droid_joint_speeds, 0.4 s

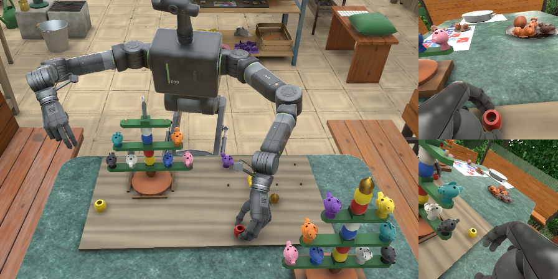R joints 95 62 -61 89 99 -67 -3, 595 -292 185, 6 24 -97, 85 50 17, 45, tips 15 17 124, 24 76 125, 6 77 125, -10 40 66, -22 39 60. L joints 103 42 -102 60 84 -35 61, 760 303 37, 22 -45 -87, -90 -44 0, 31, tips 15 -24 125, 24 -70 126, 6 -70 126, -10 -40 66, -22 -39 60. Torso joints 156. Base. Camera 1520 296 999, -77 -10 -63, -14 99 2

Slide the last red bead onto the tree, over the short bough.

[0.00, 0.00, 0.00, 0.00, 0.00, 0.00, 0.00, 0.54, 0.000, 0.000, 0.000, 0.000, 0.000, 0.000, 0.000, 0.000, 0.000, 0.000, 0.000, 0.000, 0.000, 0.000, 0.000, 0.07, 0.02, 0.03, 0.04, 0.00, -0.09, 0.00, 0.85, 0.004, -0.034, -0.010, -0.002, 0.017, -0.004, 0.000, 0.020, -0.006, 0.000, 0.000, -0.010, 0.000, -0.001, -0.008, 0.000, 0.000, 0.000, 0.000]
